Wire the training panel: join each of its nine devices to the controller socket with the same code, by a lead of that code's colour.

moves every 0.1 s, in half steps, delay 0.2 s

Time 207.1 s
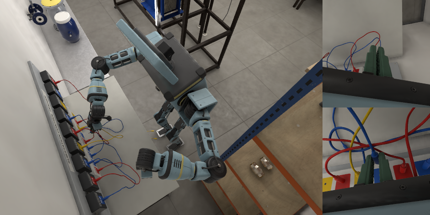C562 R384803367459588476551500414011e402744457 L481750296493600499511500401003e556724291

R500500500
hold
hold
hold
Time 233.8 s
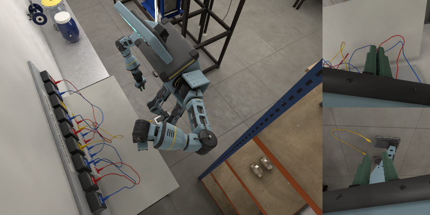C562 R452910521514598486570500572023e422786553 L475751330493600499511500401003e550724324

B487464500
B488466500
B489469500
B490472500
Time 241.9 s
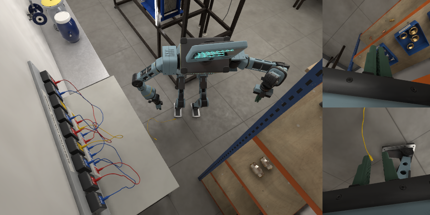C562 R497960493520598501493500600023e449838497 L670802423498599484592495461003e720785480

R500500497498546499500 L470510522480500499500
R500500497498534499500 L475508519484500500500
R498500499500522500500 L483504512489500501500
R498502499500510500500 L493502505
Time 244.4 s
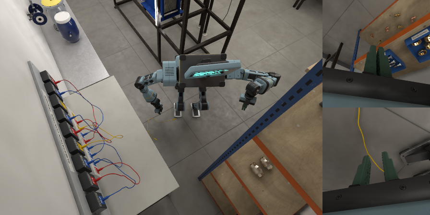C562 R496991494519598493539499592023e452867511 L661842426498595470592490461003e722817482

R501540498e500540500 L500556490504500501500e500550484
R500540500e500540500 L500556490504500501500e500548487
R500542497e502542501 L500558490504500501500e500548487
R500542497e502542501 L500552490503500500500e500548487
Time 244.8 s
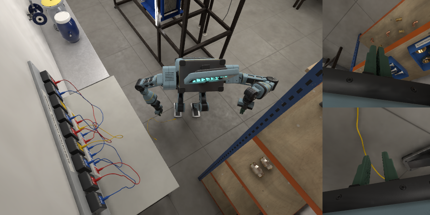C562 R497999494519598493539499592023e452876511 L661854424497596474592492461003e722828479

R501542498e503542500 L501550493503500500500e500546487
R501542498e503540500 L501548493503500500500e500544487
R500540497e503538500 L501544493503500500500e500542487
R500538497497500500500e504536501 L501538493e500540487
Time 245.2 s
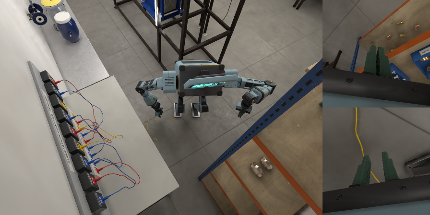C562 R497999493519598493539499592023e452885511 L661866422497597476592493461003e722838477

R498538499e506534502 L499534494e500534490
R500538500e506534502 L499530494502500501500e499530492
R501532498e503530502 L501520496e500528490
R500524500e503522502 L501512498e499522492
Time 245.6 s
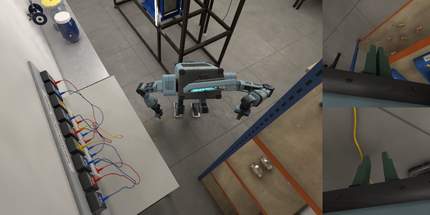C562 R496999493519598491539501592023e453893511 L661874421498597477592493461003e722847474

R499514502e505512504 L500506500
Re503504502
hold
hold
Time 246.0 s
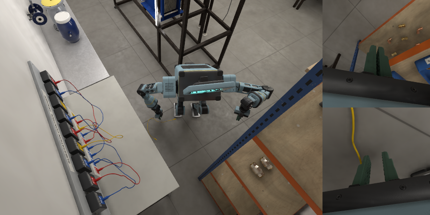C562 R496999493519598492539501592023e454898512 L661876420497597478592494461003e722851473

R496496482500500497500
R490492461498502496500
R480488435496504492500
R476484417496506489500
R470484400494506488500
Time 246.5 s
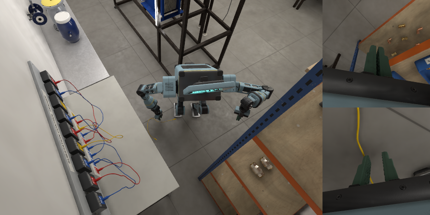C562 R495999489520598491539501592023e452898509 L661876420497597478592494461003e722851473

R471486398494506488500
R470492397494506488500
R470500400494506488500
R471506408496508489500
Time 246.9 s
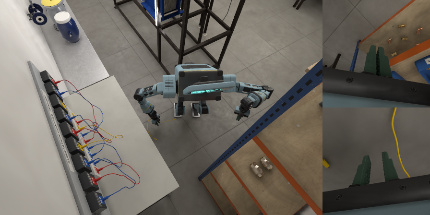C562 R491999472527595486543501590023e446895494 L661876420497597478592494461003e722851473

R473510418496506492500
R477514420496506492500
R475518416496506489500
R475518419496504489500
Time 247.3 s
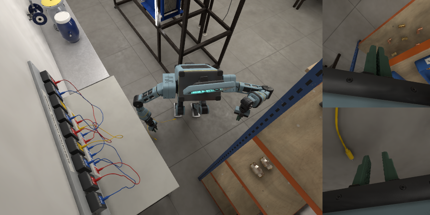C562 R484999449534592481548500588023e446894475 L661876420497597478592494461003e722851473

R481514437498502493500
R490510464498502496500
R496504486
hold
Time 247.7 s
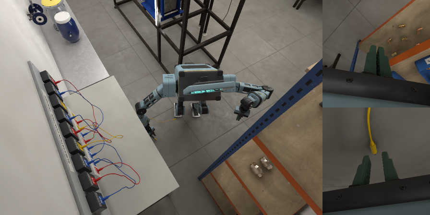C562 R479999434540589477551500586023e452897459 L661876420497597478592494461003e722851473

hold
hold
hold
R506508499
R510518497500502500500
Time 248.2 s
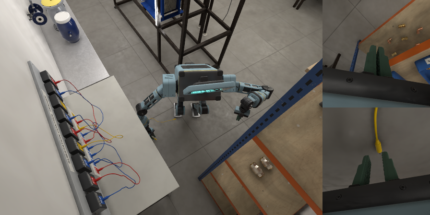C562 R478999431541588476551500586023e453897458 L661876420497597478592494461003e722851473

R518526496500504500500
R518532496502504501500
R517534498502504501500
R511532496
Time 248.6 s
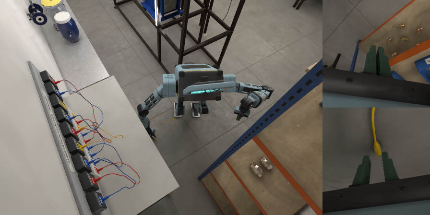C562 R481999430540588475553500585023e456901458 L661876420497597478592494461003e722851473

R506526499
R502520501
R499512502
R499512502502500501477
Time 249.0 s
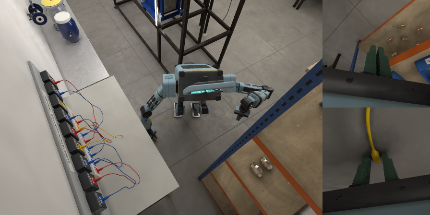C562 R483999430540588475554500584023e463907458 L661876420497597478592494461003e722851473

hold
R500512503502500501500
hold
hold
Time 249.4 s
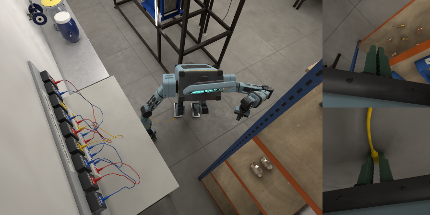C562 R482999429540588474554500584012e463908458 L661876420497597478592494461003e722851473

hold
R503498505502500501500
R504482511
R510460529502498504500
R515446552502498507500 L500500500
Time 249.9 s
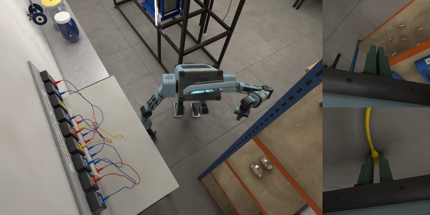C562 R482999430539588475554500584011e463907458 L661876420497597478592494461003e722851473

R519442566504496508500
R521444567505496507500
R521448567505496507500
R521462573504496508500e477478581
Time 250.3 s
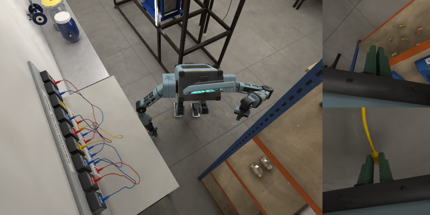C562 R485999438536590477554500584011e450898468 L661876420497597478592494461003e722851473

R524480583504494511500e492492578
R526494590504494511500e505506581
R527502598506496512500
R527510598506496512500
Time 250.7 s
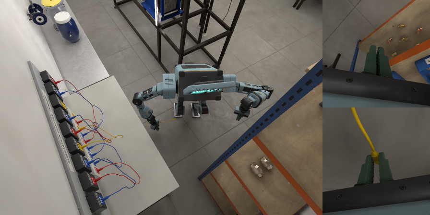C562 R490999456530594482550500587011e444893485 L661876420497597478592494461003e722851473

R528516599508494512500
R525520597508494512500
R525522591506496512500
R520522577505498509500
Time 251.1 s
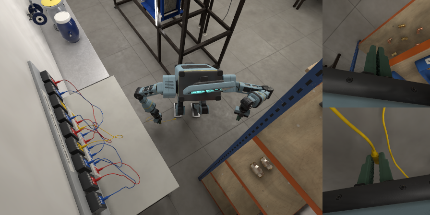C562 R495999474523596487547501588011e448896501 L661876420497597478592494461003e722851473

R515516555505498507500
R508510532502498504500
R503504515
hold
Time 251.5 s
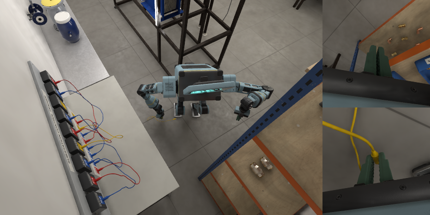C562 R500999493516598493544500590011e454899511 L661876420497597478592494461003e722851473

hold
hold
hold
R500496500 L500498500
R500492500e499492502 L500492500e498498496
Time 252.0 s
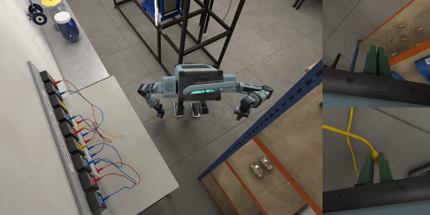C562 R501999495515599493544500590011e455899513 L661876420497597478592494461003e722851473

R500486500e499488504 L500486500e498496493
R500480500e498482506 L500480500e498494493
R500472500e498476506 L500472500e496490492
R500464500e497468508 L500464500e496484492
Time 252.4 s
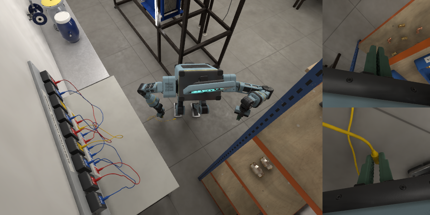C562 R501999495515599493544500590011e455898513 L661875420497597478592494461003e722851472

R501458498e497462508 L499458502e495478491
R501454498e494458508 L502452501498500499500e495474491
R500446497e491454508 L500444500e493472487
R500450497e494456508 L500448500e493470489
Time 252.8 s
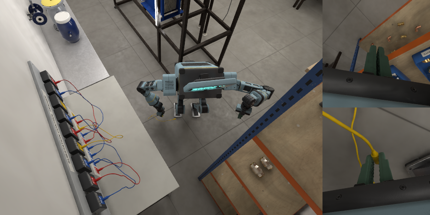C562 R501999495515599493544500590011e454891515 L661866420497597478592494461003e721848471

R498454499e497456508 L499452502e494466495
R500458500e501460506 L500458503e496464502
R500458500e501460506 L500458500e496462505
R501460498498500499500e501460506 L501458498e496460505
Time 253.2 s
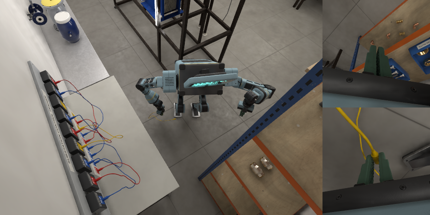C562 R501999494515599493544500590011e453882516 L661856421498597477592493461003e720841469

R501458498e501460506 L500458500e496460505
R501456498e499458504 L500456500e496460505
R500458500e502460504 L500458500e495460506
R498458499e502458504 L500456500e497458508
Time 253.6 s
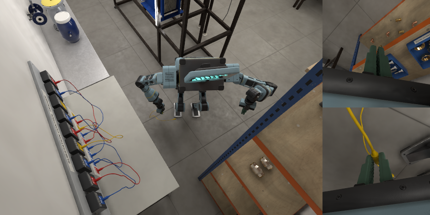C562 R501990494515598492544500590011e453873518 L661846421498597477592493461003e719832469

R500456500e502456504 L500454500e497456508
R500454500e501456506 L500454500e495456506
R500456500e502458504 L498458499e497456508
R500456500e502458504 L498456499e497456508
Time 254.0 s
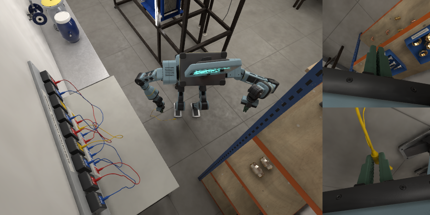C562 R501980494516598492544500590011e453863518 L661836421498597477592493461003e718823470

R500454500e501456506 L500454500e496456505
R499456502e499458504 L500456500e498458506
R500460500e500462503 L500462500e498462506
R498460499e500462503 L500460500e496462505
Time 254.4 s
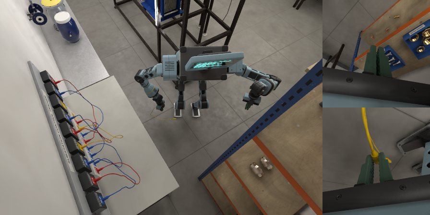C562 R501971494516598492544500590011e453854520 L661826421498597477592493461003e717814471

R500460500e500462503 L500460500e496462505
R499462502e500462503 L498460499e496462505
R500460500e500460503 L498458499e498462503
R500456500e499458504 L501456498e496460502
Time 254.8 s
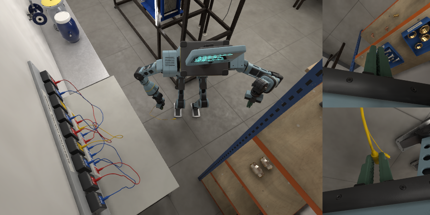C562 R501962494516598492544500590011e453845520 L661818421498597477592493461003e716805472

R500458500e500460503 L501460498e498462503
R500458500e499460502 L500460500e498462503
R500456500e498460503 L500458500e498460503
R500456500e498460503 L500456500e497462500
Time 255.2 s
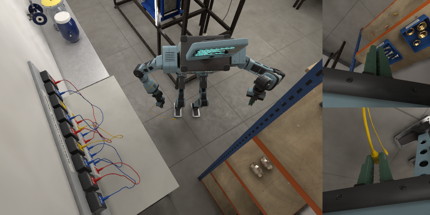C562 R501953494516598492544500590011e453837521 L661809420498597477592493461003e715797473

R500458500e498460503 L500456500e497464500
R500458500e499462502 L500458500e497462500
R500460500e500462503 L500460500e499462502
R500460500e500462503 L500460500e497462500
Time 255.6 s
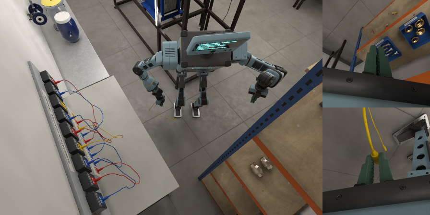C562 R501944494516598492544500590011e453828522 L661799420498597477592493461003e715789473

R500458500e499462502 L500458500e497462500
R500458500e499462502 L498460499e497462500
R502460501e500462503 L498460499e498462503
R500458500e500460503 L500458500e498460503
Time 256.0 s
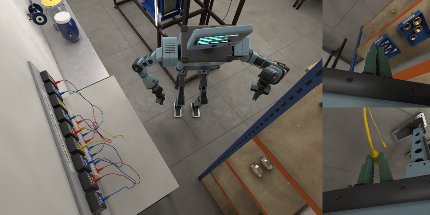C562 R501935494516598492544500590011e452820522 L661790420498597477592493461003e714780473

R500458500e500460503 L500458500e498460503
R500460500e502462501 L500462500e498460506
R500466503502500501500e506464502 L500468500e500462510
R500472503e506470502 L500474500e500466510
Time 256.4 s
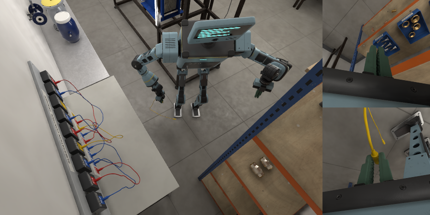C562 R501926494516598492544500590011e452811523 L661782420498597477592493461003e713772473

R499480504e503478502 L500480500e499478504
R499488504e500488503 L500488500e499488502
R500492503e500494503 Le498496499
R500496500
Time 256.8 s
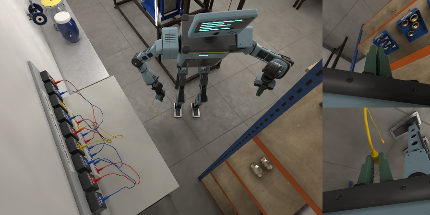C562 R501921495515599493544500590011e453804523 L661777420498597477592493461003e713765475

L501498498
hold
hold
hold
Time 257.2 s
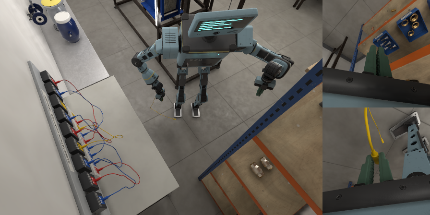C562 R501920495515599493544500590011e454804524 L661777420498597477592493461003e713764475

hold
hold
hold
hold
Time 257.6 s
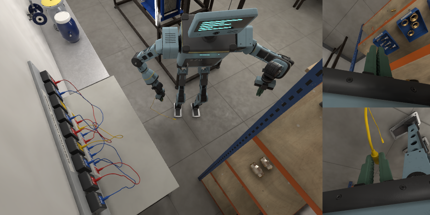C562 R501920495515599493544500590011e453804524 L661777420498597477592493461003e713764475

hold
hold
hold
hold
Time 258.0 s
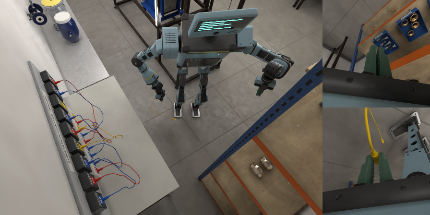C562 R501920495515599493544500590011e453804524 L661777420498597477592493461003e713764475

hold
R502490488 L499494502500498500500
R503478477 L498488503499498502500e505486504
R508460458 L495480506498498503500e511472512
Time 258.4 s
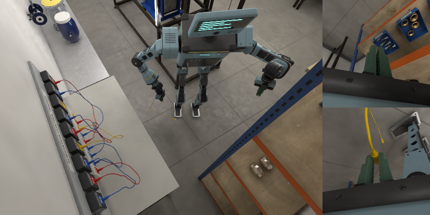C562 R501920495515599493544500590011e453804524 L661777420498597477592493461003e713764475

R512442443498500499500 L495472509496496505500e511468512
R513426429500500497500 L495468509495494503500e508468506
R515416420498500496500 L494468508495494503500e510466510
R518414422498500496500 L493468509495496503500e507468508
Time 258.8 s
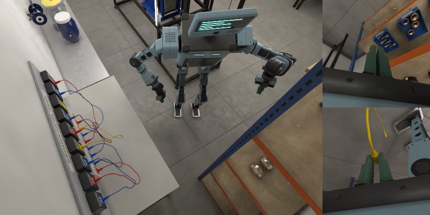C562 R502910485516598492544500590011e450801520 L660772422496597475593494464003e714760476

R519420431 L494468511496496505500e508470512
R519432441500500497500 L494468511496496505500e507472511
R515442448 L494466508493494505500
R515446453500502497500 L494468508495494503500
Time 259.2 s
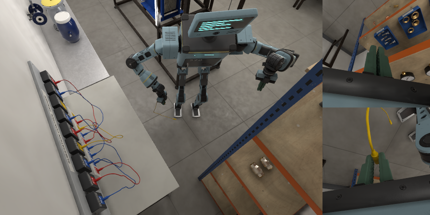C562 R506892469518598491544500590011e445795512 L659765424494596471594496467003e716753478

R516446454498502496500 L495466509495496503500e500484500
R516446454497502498500 L494466511495496503500e502478504
R518446455498502499500 L494468511493494505500e501478506
R516444457500504497500 L494468508496494505500
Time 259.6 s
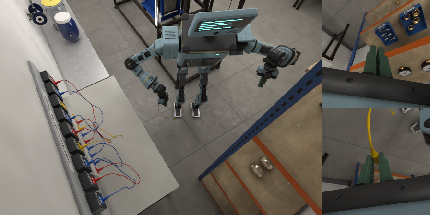C562 R509882460520598491545500589011e443793507 L658759425493594467595497470003e716749478

R518444455498504496500 L494468508496496505500
R518442455498504496500 L494470508495496503500
R519438454498504496500 L495472509495496503500e499482502
R524424450498506496500 L497478508498496503500e502480507
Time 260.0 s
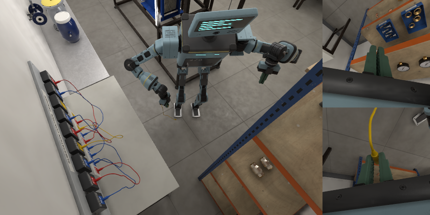C562 R512870451521597489547500588011e443792502 L657752427491593464597499474003e716745478

R529408447498506496500 L498484503498498503500e502486507
R534398445497506495500 L499492502
R538394446497506495500
R538392449495504493500
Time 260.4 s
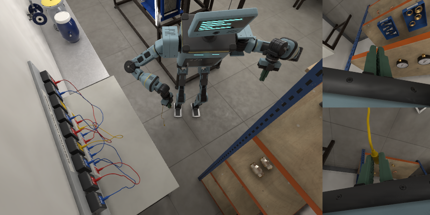C562 R518851439524596486550500586011e444792495 L656747429490591461597501477003e716742479

R539392451495504493500
R539390454496504492500
R537388460496504492500
R535384469496504492500
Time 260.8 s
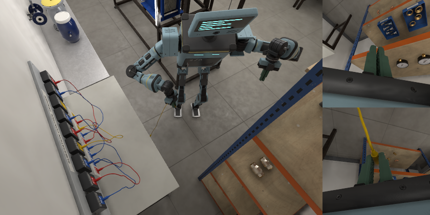C562 R526828428528594482553500584011e448793483 L656747429490591461597501477003e717742479

R531380476493504492500
R530380485493504492500e521456425
R526380493496506492500e507428427
R526378503496506492500e503410431
